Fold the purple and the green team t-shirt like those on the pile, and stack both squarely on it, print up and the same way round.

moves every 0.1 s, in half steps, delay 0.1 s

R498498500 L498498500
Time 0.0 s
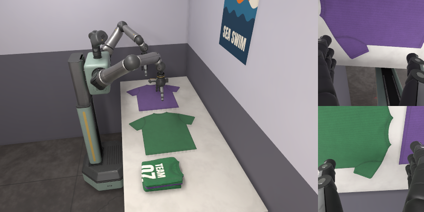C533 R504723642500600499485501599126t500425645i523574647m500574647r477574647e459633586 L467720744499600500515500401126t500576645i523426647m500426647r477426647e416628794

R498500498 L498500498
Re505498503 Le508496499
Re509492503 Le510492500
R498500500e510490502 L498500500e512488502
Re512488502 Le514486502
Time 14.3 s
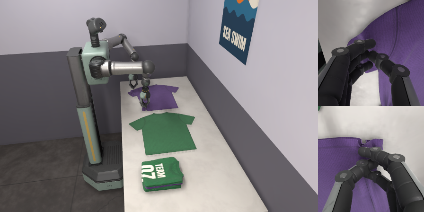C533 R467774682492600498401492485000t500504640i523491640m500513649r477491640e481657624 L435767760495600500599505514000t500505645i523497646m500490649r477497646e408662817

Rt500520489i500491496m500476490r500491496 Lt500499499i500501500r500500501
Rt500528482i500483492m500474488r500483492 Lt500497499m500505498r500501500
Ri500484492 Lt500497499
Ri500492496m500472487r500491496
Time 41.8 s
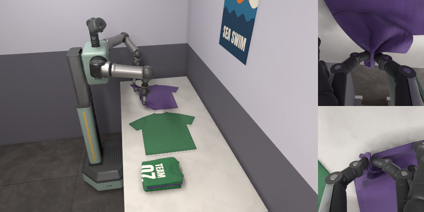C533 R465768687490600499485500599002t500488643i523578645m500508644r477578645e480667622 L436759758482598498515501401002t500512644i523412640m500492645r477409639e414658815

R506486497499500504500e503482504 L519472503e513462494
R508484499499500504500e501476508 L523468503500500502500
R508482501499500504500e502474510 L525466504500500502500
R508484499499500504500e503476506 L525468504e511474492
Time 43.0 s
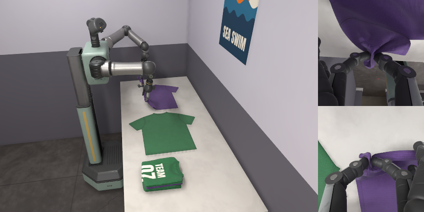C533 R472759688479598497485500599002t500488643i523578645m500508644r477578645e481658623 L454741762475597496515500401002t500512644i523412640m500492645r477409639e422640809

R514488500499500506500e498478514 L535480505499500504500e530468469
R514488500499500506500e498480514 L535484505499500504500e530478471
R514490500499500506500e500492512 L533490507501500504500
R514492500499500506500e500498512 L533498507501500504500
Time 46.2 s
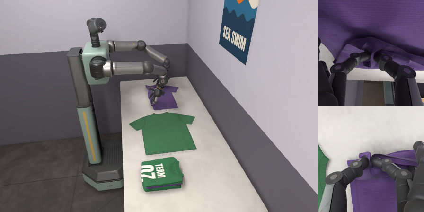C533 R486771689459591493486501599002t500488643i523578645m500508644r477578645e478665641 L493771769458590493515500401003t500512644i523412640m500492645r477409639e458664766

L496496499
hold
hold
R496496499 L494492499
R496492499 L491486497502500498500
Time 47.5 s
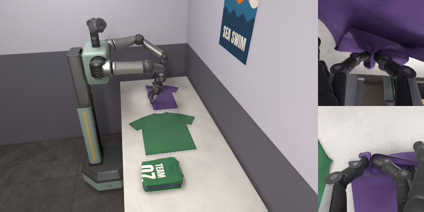C533 R484765690462592494485500599002t500488643i523578645m500508644r477577645e479661636 L488760768461592494515500401003t500512644i523412640m500492645r477409639e453652778

R484484499501500496500 L473462494501500496500
R482484499501500494500 L470464492
R480486499501500494500 L470466492500500498500
R477488497501500494500 L470464492500500498500
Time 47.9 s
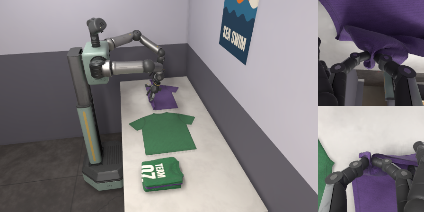C533 R480762690465593495485499599002t500488643i523578645m500508644r477577645e480659632 L483752767463593495515501401002t500512644i523412640m500492645r477409639e447645786

R475490498501500494500 L468464491501500496500
R477492497501500494500 L464464491501500496500
R477498496e501492496 L462464492499498496500
R477502496501500496500e501496494 L462466492499498496500
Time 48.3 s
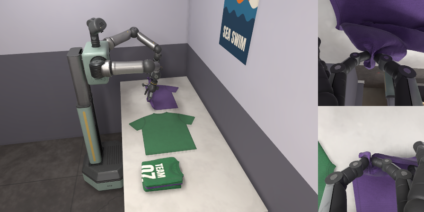C533 R476760690469595496485500599002t500488643i523578645m500508644r477577645e481658629 L476745766466594495515501401002t500512644i523412640m500492645r477409639e440640793

R479506493 L462472492501500496500
R481510493501500496500 L460478492501500496500
R481512495 L460486490501500496500
R479512495499500496500 L460496492501500496500
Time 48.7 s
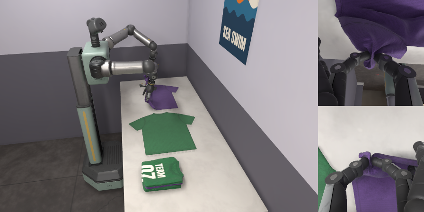C533 R472761689472596496485499599002t500488643i523578645m500508644r477577645e481658627 L468739764469595496515500401002t500512644i523412640m500492645r477409639e433637800

R481514495499500496500 L458506492501500496500
R481514495501500496500 L458514492501500494500
R481512495501500496500 L458520490501500494500
R481512495501500496500 L460522490501500494500
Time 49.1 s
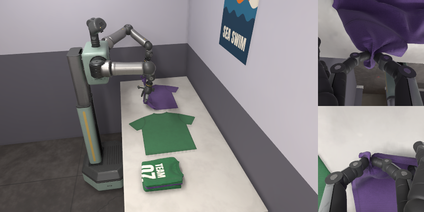C533 R468765689475597497485500599002t500488643i523578645m500508644r477577645e481660626 L460740763473596497515501401002t500512644i523412640m500492645r477409639e426638805

R481514495501500496500 L460524492
R483514495501500496500 L463524494499500496500
R483514495501500494500 L462526492499500494500
R483512495 L464524491501500494500
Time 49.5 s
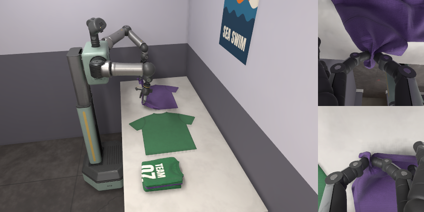C533 R464768688478597497485499599002t500488643i523578645m500508644r477577645e481662625 L452746761477597497515500401002t500512644i523412640m500492645r477409639e422641809

R483512497499500496500 L469524493501500494500
R485510496501500496500 L475522494501500496500e495508505
R487510496 L477520496501500496500e496506503
R491508495500500498500 L481516495
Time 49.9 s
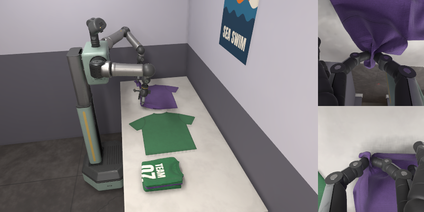C533 R461771688481598497485500599002t500488643i523578645m500508644r477577645e481664625 L445751760481598497515500401002t500512644i523412640m500492645r477409639e419644811

R493504497500500498500 L485512496500500498500
R496502499 L491508497
R496502499 L493504497
R498500498
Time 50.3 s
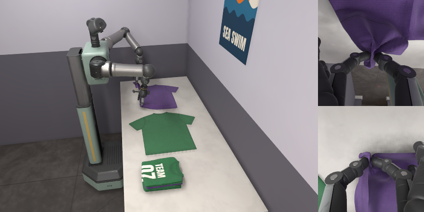C533 R460772687482598497485500599002t500488643i523578645m500508644r477577645e481665625 L442754760483598497515500401002t500512644i523412640m500492645r477409639e418646812

hold
hold
hold
R500498498 L504498499
R502498500 L510498498
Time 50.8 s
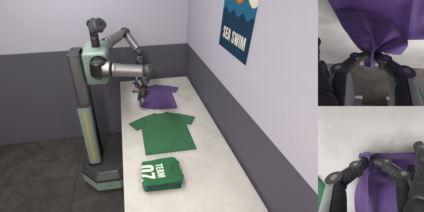C533 R460772687482598498485500599002t500488643i523578645m500508644r477577645e481665626 L442755760483598497515500401002t500512644i523412640m500492645r477409639e418646812

R506498499 L514500498500500502500
R508500501500500502500 L520502499501500504500
R512500500499500504500 L526502500501500506500
R514498502499500504500 L533502501499500506500
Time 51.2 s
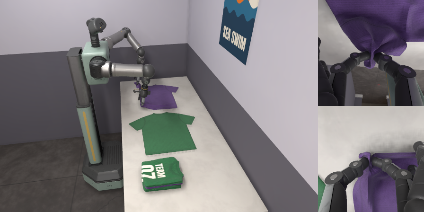C533 R462772688481598497485500599002t500488643i523578645m500508644r477577645e481665626 L446755760480598497515500401002t500512644i523412640m500492645r477409639e420646811

R514498502501500504500 L533504501499500506500
R512498502501500504500 L533504501499500504500
R514498502499500504500 L533504501499500504500
R512498502499502506500 L533504501499500506500
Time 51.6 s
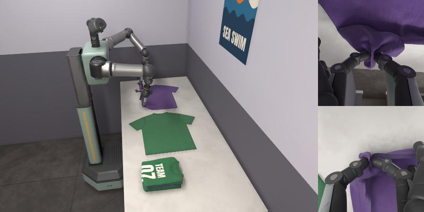C533 R465772689478597497485500599002t500488643i523578645m500508644r477577645e480665626 L454756761476597496515500401002t500512644i523412640m500492645r477409639e426646807

R514500502499502506500 L531506503501500506500
R514500500499500506500 L531506503501500504500
R514498500 L533506503499500504500
R514498500499500504500 L533508503499500506500
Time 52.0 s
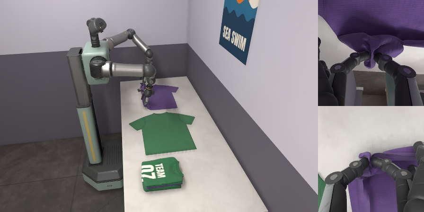C533 R468772689473596496485500599002t500488643i523578645m500508644r477577645e480665628 L461758762472596496515500401002t500512644i523412640m500492645r477409639e432647803

R514498502499500506500 L531508501499500506500
R514500502499500506500e497496517 L531508501501500506500
R514500500501500506500 L531510503501500504500
R514498500501500506500 L529512504499500504500
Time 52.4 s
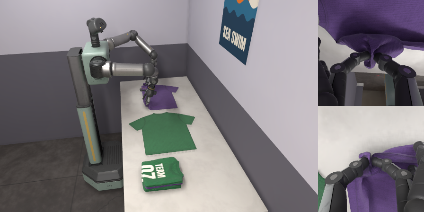C533 R472772690469595495485500599002t500488643i523578645m500508644r477577645e480665631 L468760763467594496515501401002t500512644i523412640m500492645r477409639e439649797

R514498500499500506500 L527512502499500504500
R514500502499500506500 L529514502501500504500
R514500502499500506500 L529516502501500504500
R514500500499500504500 L529514502499500504500
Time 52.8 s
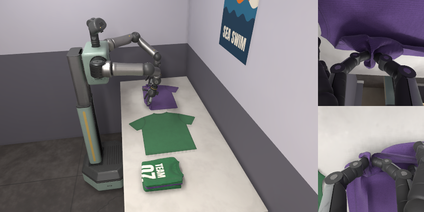C533 R475773691464593495485500599002t500488643i523578645m500508644r477577645e480665634 L475764764463593495515501401002t500512644i523412640m500492645r477409639e444652791

R512502500499500504500 L527516502499500504500
R512502500499500506500 L527518502501500504500
R512502500 L523516503
R510502498500500502500 L516512501500500502500
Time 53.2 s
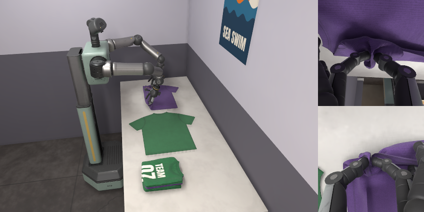C533 R479773691460592494485500599002t500488643i523578645m500508644r477577645e479666638 L481768765460591494515500401002t500512644i523412640m500492645r477409639e450656783

R506500497500500502500 L510508500
R502500498500500502500 L506506499
L502500498500500500500
R498498498 L500498498
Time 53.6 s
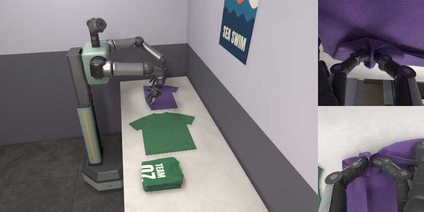C533 R480774691459591494485500599002t500488643i523578645m500508644r477577645e478667640 L484770765459591494515500401002t500512644i523412640m500492645r477409639e453659779

hold
hold
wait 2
R498500498501500494500 L498500498501500496500
R498502498502500488500 L498504498503500491500
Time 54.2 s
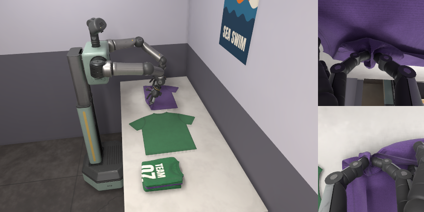C533 R480773691459591494485500599002t500488643i523578645m500508644r477577645e478667640 L484770765459591494515500401002t500512644i523412640m500492645r477409639e453659778

R497502496501500484500 L498506500502502488500
R497502496503500481500 L500508500501500484500
R496504499504500477500 L502508500503500481500e477508534
R498504498504500477500 L504508499503500481500e478508530
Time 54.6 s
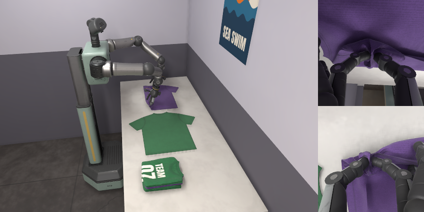C533 R480774691470595495485500599002t500488643i523578645m500508644r477577645e479666635 L484772765467594495515500401002t500512644i523412640m500492645r477409639e450658784

R498502498503500477500 L502510500503500481500
R498502498503500479500 L502510500501500482500
R498504498503500481500 L502506500502500486500
R497504496502500486500 L500504500502500488500
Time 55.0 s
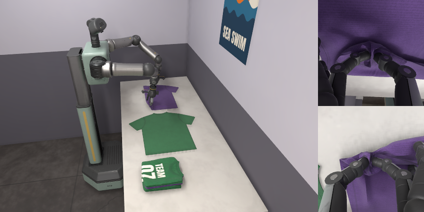C533 R480775691486599498485500599002t500488643i523578645m500508644r477577645e480665631 L486775766481598497515500401002t500512644i523412640m500492645r477409639e444659791

R497502496501500492500
hold
L499498496
hold
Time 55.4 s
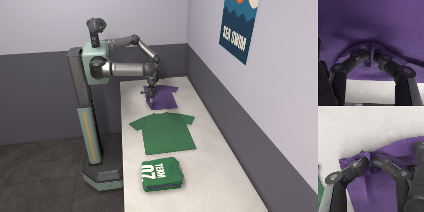C533 R480776691493600499485500599002t500488643i523578645m500508644r477577645e480665630 L486775766486599498515500401002t500512644i523412640m500492645r477409639e443659793

hold
hold
L498500498
R498500498
L498500498
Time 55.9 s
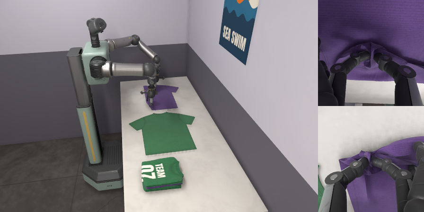C533 R480776691493600499485500599002t500488643i523578645m500508644r477577645e480665630 L486776766486599498515500401002t500512644i523412640m500492645r477409639e443659793

R500502498 L498500498
hold
L498500498
R497500496r500501500 Li500499500r500496497
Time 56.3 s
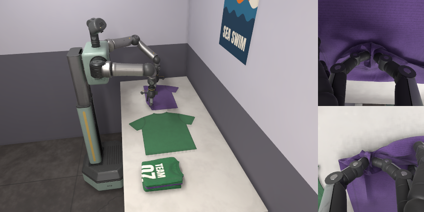C533 R480777691493600499485500599002t500488643i523578645m500508644r477577645e480665630 L486776766486599498515500401002t500512644i523412640m500492645r477409639e443659793

R499498494t500503500i500506497m500496499r500507497 L498496498t500500499i500496498m500500501
R499496492t500499501i500516491m500502501r500515491 L500494498t500502500i500490493m500497501r500496497
R499494492t500492501i500519489m500510502r500523485 L500494498t500507501i500489491m500492502r500491492
R499496492t500496501i500517489m500507502r500518488 Lt500503501i500490492m500495501
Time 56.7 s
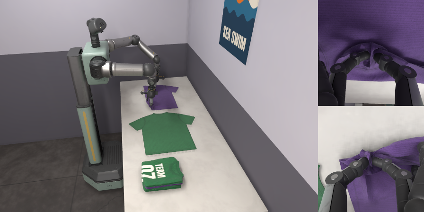C533 R480776691493600499485500599004t500488644i523587641m500509645r477586641e480665629 L486776766486599498515500401005t500513644i523406636m500490646r477407637e443659793

R499498492t500493501i500512491m500510502r500512491 Lt500506501i500493494m500494501
R499500492t500498501m500506501 Lt500502500m500498500
R501500492t500495500m500509500r500502498 Lt500505500m500495500r500494495
R501498492t500498500i500502498m500505500r500502498 Lt500501500m500499500r500494495
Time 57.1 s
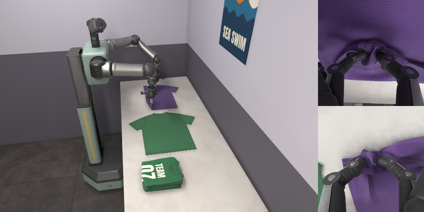C533 R481776689493600499485500599019t500482645i523601630m500518647r477601631e480664628 L486775766486599498515500401015t500517645i523398629m500484647r477404635e443659793

R499498492t500495500m500507500 Lt500504500m500496500r500494495
R499498492t500497500m500503500r500503497 Lt500502500m500499500
R499500492t500494500i500502498m500503500 Lt500505500m500495500
R499500492t500496500m500499500 Lt500501500m500499500
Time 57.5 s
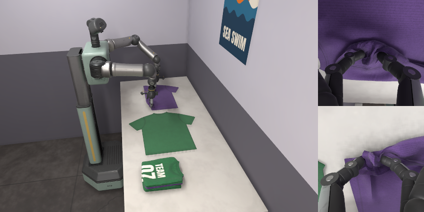C533 R481776688493600499485500599028t500478645i523601631m500524647r477601631e481664627 L486775766486599498515500401021t500520645i523398629m500481647r477398630e443659793

R499498492t500494500m500502500 Lt500504500m500496500
R499498492t500497500m500501500 Lt500501500m500499500
R499498492t500495500m500505500 Lt500505500m500495500
R499500492t500498500m500502500 Lt500501500m500499500
